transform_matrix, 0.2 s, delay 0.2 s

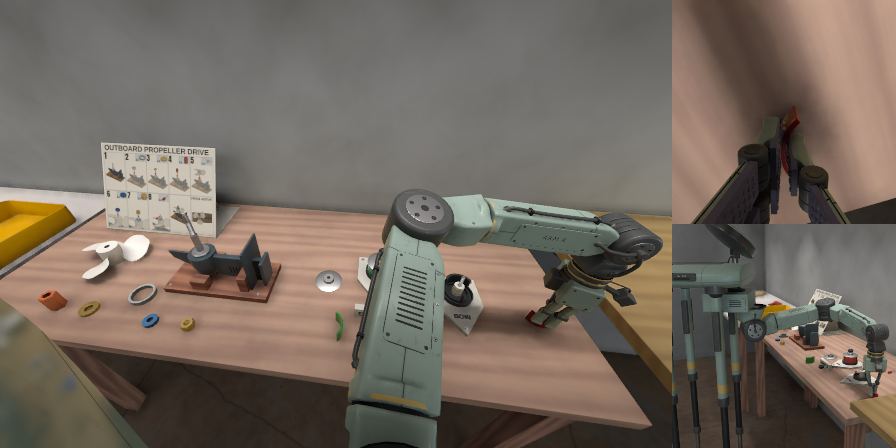R 753 -217 37, 0 0 -100, 100 3 0, 4. Base. Camera 230 44 561, 68 40 -61, 51 -86 0
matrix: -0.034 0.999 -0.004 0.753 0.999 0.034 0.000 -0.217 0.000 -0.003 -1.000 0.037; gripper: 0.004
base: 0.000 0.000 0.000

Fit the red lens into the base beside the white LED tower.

matrix: 0.316 0.949 -0.002 0.751 0.949 -0.316 0.000 -0.206 -0.001 -0.002 -1.000 0.073; gripper: 0.000
